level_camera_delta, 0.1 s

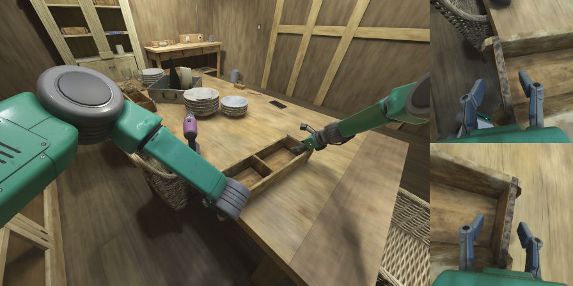R 428 514 600, -19 81 56, 82 -18 54, 64. L -3 513 316, -18 83 53, 82 -17 55, 64. Base. Head -3 39. Camera 582, 0 63 77, 100 0 0

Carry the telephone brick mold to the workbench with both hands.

R499505502500500500500 L499507502500500500500 B500500500
